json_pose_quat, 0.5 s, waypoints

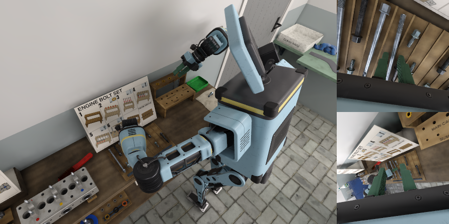R 412 110 365, 41 53 -75, -23 -73 -64, 30. L 394 449 34, 1 -1 -100, 6 -100 1, 20. Base. Camera -86 753 1002, 42 -50 -76, -71 -70 7
{"right": {"position": [0.412, 0.110, 0.365], "rotation": [0.318, -0.917, 0.182, -0.158], "gripper": 0.030}, "left": {"position": [0.394, 0.449, 0.034], "rotation": [0.007, 0.999, 0.032, 0.006], "gripper": 0.020}, "base": [0.000, 0.000, 0.000]}

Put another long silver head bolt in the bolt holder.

{"left": {"position": [0.395, 0.450, 0.023], "rotation": [0.006, 0.999, 0.031, 0.006]}}
